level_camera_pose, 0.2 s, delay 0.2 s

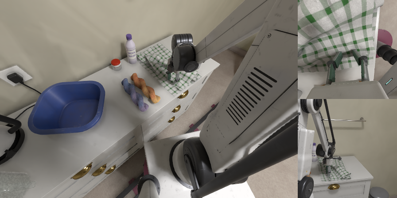R 143 549 468, 0 100 0, 63 0 -78, 36. Camera 1386, 0 86 52, 100 0 0
R536637367500600500563500422036

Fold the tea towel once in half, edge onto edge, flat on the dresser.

R536639367500600500563500422033
